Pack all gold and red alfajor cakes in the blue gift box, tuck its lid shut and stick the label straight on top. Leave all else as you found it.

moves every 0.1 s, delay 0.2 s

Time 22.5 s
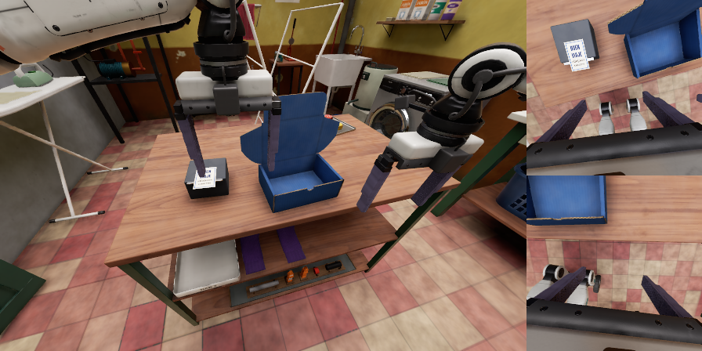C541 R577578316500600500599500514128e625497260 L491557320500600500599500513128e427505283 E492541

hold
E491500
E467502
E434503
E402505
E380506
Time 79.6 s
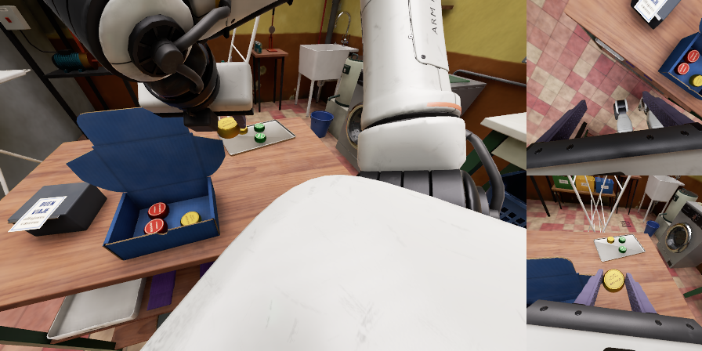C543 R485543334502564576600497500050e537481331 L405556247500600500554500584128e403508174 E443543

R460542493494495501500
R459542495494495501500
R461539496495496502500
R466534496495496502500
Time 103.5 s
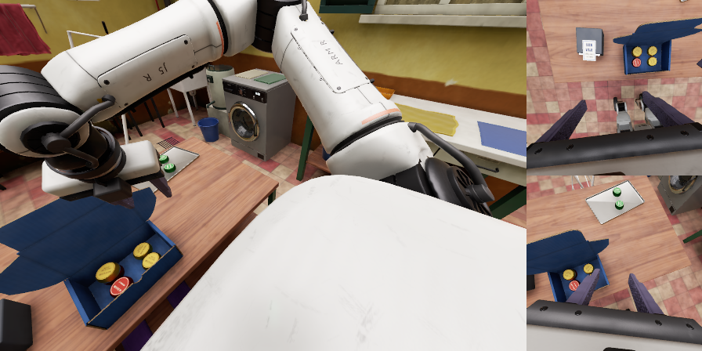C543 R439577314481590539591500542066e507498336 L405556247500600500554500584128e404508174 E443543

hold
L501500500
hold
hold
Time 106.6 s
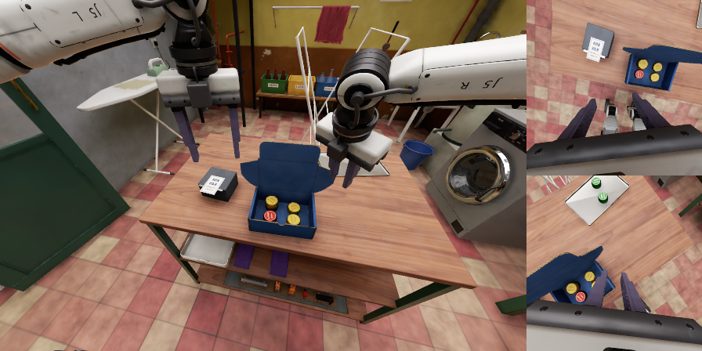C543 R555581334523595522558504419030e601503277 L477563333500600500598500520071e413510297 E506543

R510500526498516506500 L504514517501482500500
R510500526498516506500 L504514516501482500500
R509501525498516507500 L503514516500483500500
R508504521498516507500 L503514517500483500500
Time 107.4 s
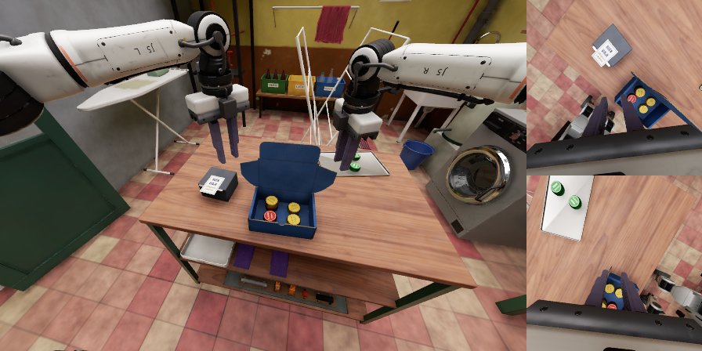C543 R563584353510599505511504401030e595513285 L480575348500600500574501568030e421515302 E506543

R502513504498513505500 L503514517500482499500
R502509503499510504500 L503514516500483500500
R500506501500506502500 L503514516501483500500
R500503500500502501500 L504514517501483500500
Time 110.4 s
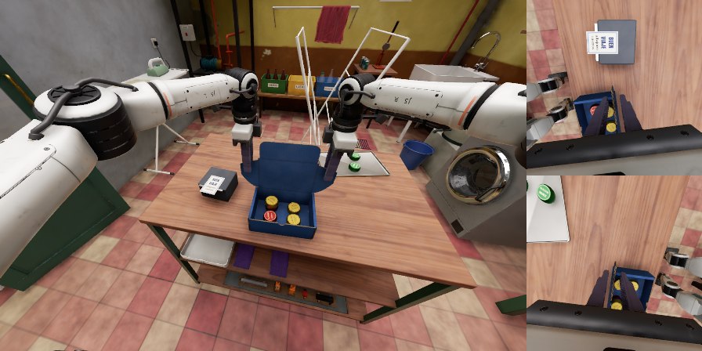C543 R557599356500600500485500401021e591523289 L491599366500600500515500599026e444528308 E506543

L500500500500500500496
R500500500500500500496
L500499500500500500496
R500500500500500500496
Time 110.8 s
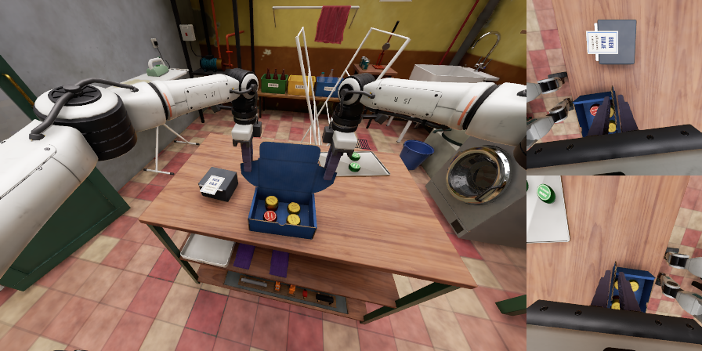C543 R557599356500600500485500401013e591523289 L491599366500600500515500599018e444528308 E506543

L500500500500500500496
R500500500500500500497
L500500500500500500497
R500500500500500500497
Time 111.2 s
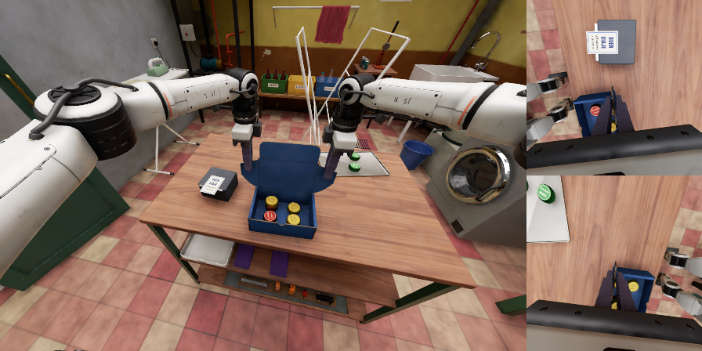C543 R557599356500600500485500401002e591523289 L491599366500600500515500599010e444528307 E506543

L500500500500500500497
hold
hold
hold
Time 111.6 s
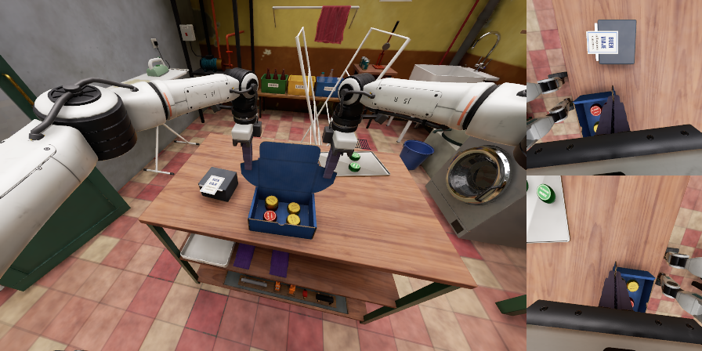C543 R557599356500600500485500401001e591523289 L491599366500600500515500599002e444528307 E506543

R500500500500500500505
L500500500500500500505
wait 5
R500500499500502500500 L500500499500498500500
R499500498500506500500e500495499 L500500498500495500500
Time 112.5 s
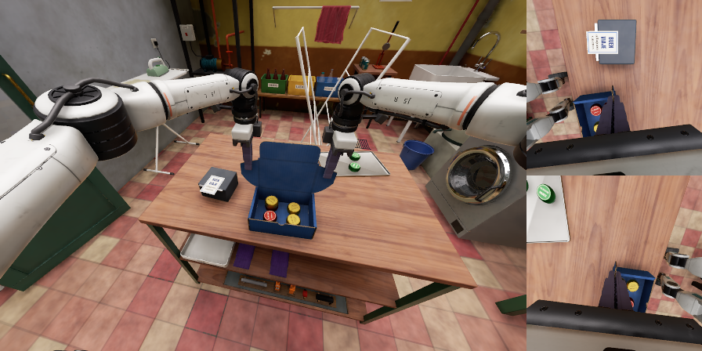C543 R557599356500600500485500401002e591523289 L491599366500600500515500599002e444528307 E506543

R499500497500510500500 L500500497500490500500
R498500496500514500500 L500500496500486500500
R498500495500517500500 L500500495500483500500
R497500495500518500500 L501500494500482500500
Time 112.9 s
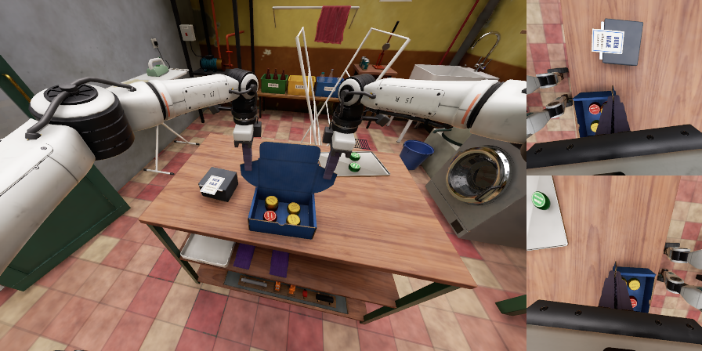C543 R556599355500600500474500403002e591522289 L491599365500600500503500600002e443528308 E506543

R497500495500518500500 L501501494500481500500
R497500494501519500500 L501501494501481499500
R496500494501519500500 L502501493501481499500
R496500494501519501500 L502501493501481499500
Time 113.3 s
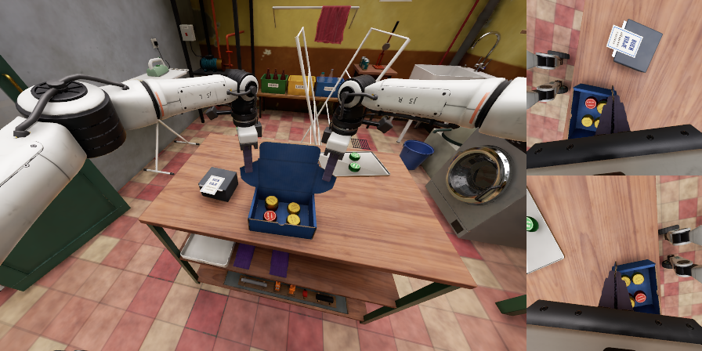C543 R555599353500600501448501414002e592520288 L491599362500600501476499597002e440527307 E506543

R496501495502519501500 L503501494502482499500
R495500495502518501500 L503501494502482499500e494493498
R495501494502518501500 L503501493502481498500
R494501494503519501500 L503501493503481498500
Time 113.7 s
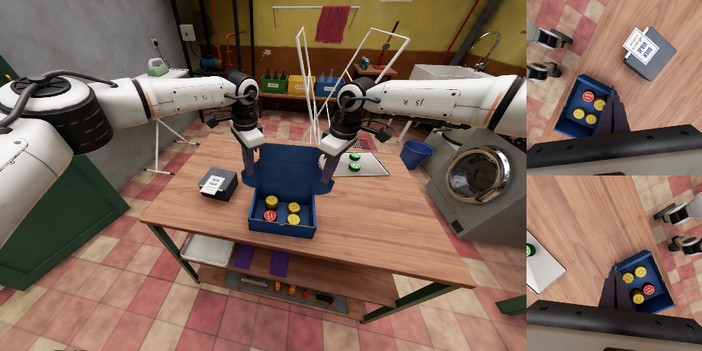C543 R554599350501600504426503433002e595518286 L492599360501600504450497586002e437525307 E506543

R494501494503519501500 L503502493503482498500
R494501495503518501500e500491497 L504502493503482498500
R494501495504518502500 L504502493503482497500
R494502495504518502500 L504502494504482497500
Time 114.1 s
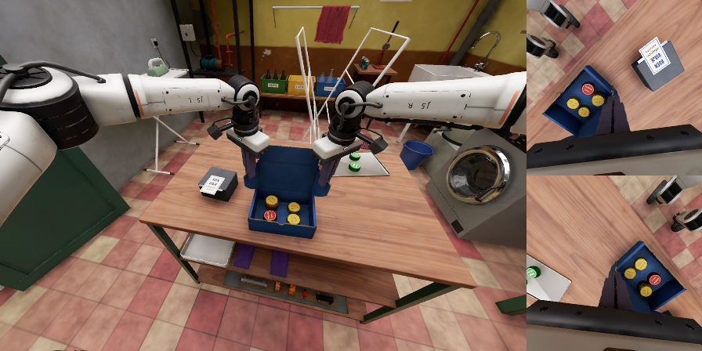C543 R551600348501600509410505456002e596515285 L494600356501600509427495568002e433522306 E506543

R494502495504518502500 L504502494504482497500
R494502495505518502500 L504503494504482496500
R494502494506517502500 L504503493505483496500
R494503494507517503500 L504504493506483496500
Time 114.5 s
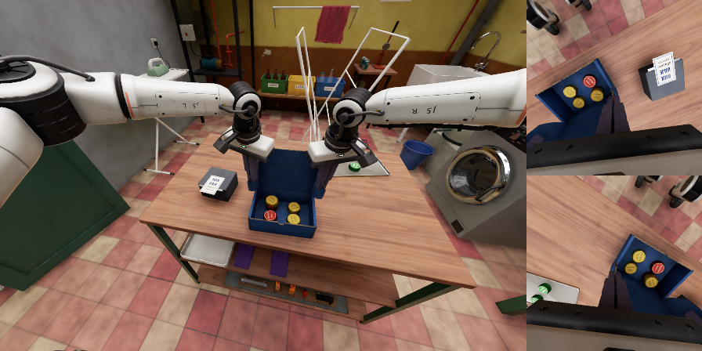C543 R549601345503599516402505483002e597512283 L495600354502599516411495545002e431521305 E506543

R494504494508516503500 L504505492507484495500
R494505493510514503500 L503506492509486494500
R496507492513512502500e501495497 L501508491512488494500
R497509490515509501500e504502499 L500510490515491495500
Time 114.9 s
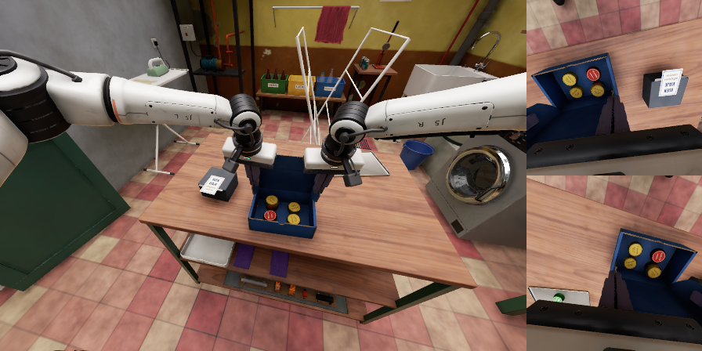C543 R546602343504596528400502508002e597508281 L497602350504596528402498522002e428519304 E506543

R498511490516505500500e509513501 L499512490516495496500
R499512490517503499500e505520505 L498513491517497496500
R499513491517502498500 L498514491517498497500
R499514492517501498500 L497514492517499497500
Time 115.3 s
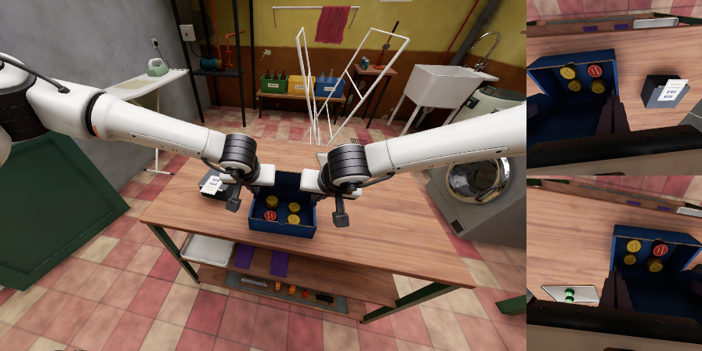C543 R545607339508586551402498518002e599509281 L498607346508586550401502512002e424517303 E506543

R499514493517500498500 L498515493518499497500e510522507
R500515494517500497500 L498515495518499497500e514525507
R500514496516500498500 L499515496517499498500e517527507
R500513496515501498500 L499513497515499498500e524519506
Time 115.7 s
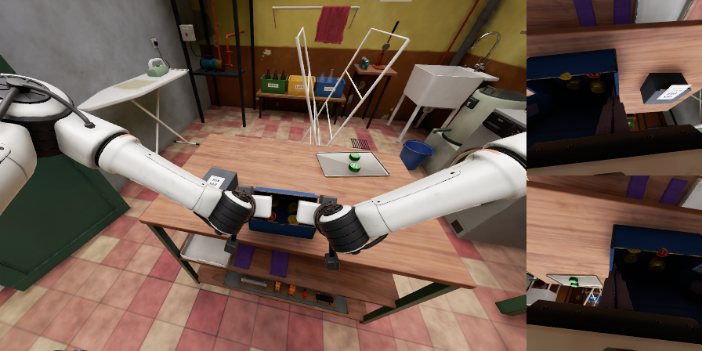C543 R544613335511568572402497518002e597519286 L497613342512568572401504512002e426525305 E506543

R500509498510501499500e483520508 L500510498510499498500e533500504
R500506499506500500500e486508505 L500506499506499499500e534487502
R500502499502500500500 L499502500503499500500e523489500
Le507494500
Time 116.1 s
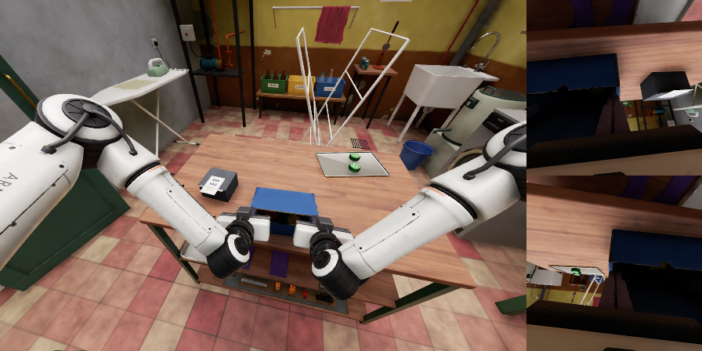C543 R544618334513552585402496518002e589531291 L497618340513552584401505513002e437532308 E506543

R499499500498500500500 L499499502499500500500
R500497501496500501500 L500497502497500500500
R500495501494500502500 L500495502494499501500
R501494501492500502500 L500494502493499501500e486489498
